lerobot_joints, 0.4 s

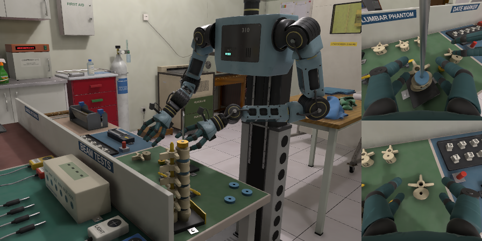R joints -12 33 -33 120 -20 -64 152, 434 -207 90, 71 -14 -69, -19 -98 0, 76, tips 19 -46 131, 19 46 131, -19 46 131, -19 -46 131. L joints -23 10 -39 113 -37 -29 124, 397 -15 115, 82 -37 -44, -41 -91 1, 51, tips 19 34 131, 19 -33 131, -19 -33 131, -19 33 131. Torso joints 817. Base. Camera 1064 781 484, -61 -74 -26, -77 64 0
{"right_j1.pos": -11.9, "right_j2.pos": 32.9, "right_j3.pos": -33.0, "right_j4.pos": 119.9, "right_j5.pos": -20.3, "right_j6.pos": -64.4, "right_j7.pos": 152.1, "right_grip.pos": 68, "right_thumb_x.pos": 18.6, "right_thumb_y.pos": -46.0, "right_thumb_z.pos": 130.9, "right_index_x.pos": 18.6, "right_index_y.pos": 46.4, "right_index_z.pos": 130.9, "right_middle_x.pos": -18.6, "right_middle_y.pos": 45.8, "right_middle_z.pos": 130.7, "right_ring_x.pos": -18.6, "right_ring_y.pos": -45.8, "right_ring_z.pos": 131.0, "left_j1.pos": -22.7, "left_j2.pos": 9.9, "left_j3.pos": -39.3, "left_j4.pos": 112.6, "left_j5.pos": -36.7, "left_j6.pos": -28.9, "left_j7.pos": 123.8, "left_grip.pos": 46, "left_thumb_x.pos": 18.6, "left_thumb_y.pos": 34.2, "left_thumb_z.pos": 131.3, "left_index_x.pos": 18.6, "left_index_y.pos": -33.4, "left_index_z.pos": 131.2, "left_middle_x.pos": -18.6, "left_middle_y.pos": -33.3, "left_middle_z.pos": 130.8, "left_ring_x.pos": -18.6, "left_ring_y.pos": 33.3, "left_ring_z.pos": 131.2, "t1.pos": 817.2, "forward.pos": 0.0, "left.pos": 0.0, "turn_left.pos": 0.0}

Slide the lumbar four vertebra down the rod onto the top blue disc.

{"right_j1.pos": -11.8, "right_j2.pos": 32.9, "right_j3.pos": -33.0, "right_j4.pos": 119.9, "right_j5.pos": -20.2, "right_j6.pos": -64.5, "right_j7.pos": 151.9, "right_grip.pos": 68, "right_thumb_x.pos": 18.6, "right_thumb_y.pos": -45.8, "right_thumb_z.pos": 131.0, "right_index_x.pos": 18.6, "right_index_y.pos": 46.0, "right_index_z.pos": 130.9, "right_middle_x.pos": -18.6, "right_middle_y.pos": 45.9, "right_middle_z.pos": 130.6, "right_ring_x.pos": -18.6, "right_ring_y.pos": -45.4, "right_ring_z.pos": 131.1, "left_j1.pos": -26.9, "left_j2.pos": 22.0, "left_j3.pos": -35.6, "left_j4.pos": 126.0, "left_j5.pos": -29.0, "left_j6.pos": -32.4, "left_j7.pos": 123.5, "left_grip.pos": 60, "left_thumb_x.pos": 18.6, "left_thumb_y.pos": 41.6, "left_thumb_z.pos": 131.2, "left_index_x.pos": 18.6, "left_index_y.pos": -41.5, "left_index_z.pos": 131.1, "left_middle_x.pos": -18.6, "left_middle_y.pos": -41.7, "left_middle_z.pos": 130.8, "left_ring_x.pos": -18.6, "left_ring_y.pos": 40.9, "left_ring_z.pos": 131.1, "t1.pos": 816.6, "forward.pos": 0.0, "left.pos": -0.1, "turn_left.pos": 0.0}
